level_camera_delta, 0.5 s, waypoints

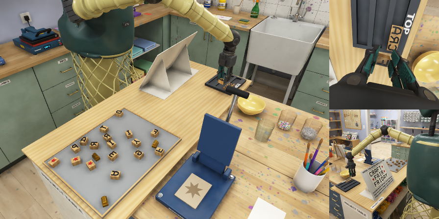R 341 677 1155, -1 100 0, 69 1 -72, 33. Base. Camera 770, 0 62 79, 100 0 0

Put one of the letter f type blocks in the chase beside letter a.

R582520561499489499491 B500500500
